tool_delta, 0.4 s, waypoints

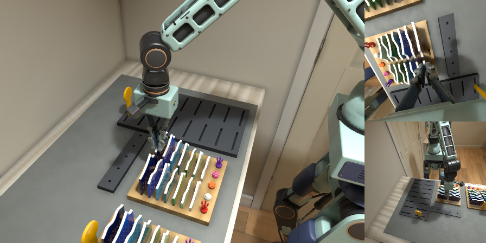R -47 572 572, 0 100 0, -95 0 32, 5. Base. Camera 688, 2 65 76, 100 -4 0

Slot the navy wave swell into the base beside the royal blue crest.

R500500501499500500510
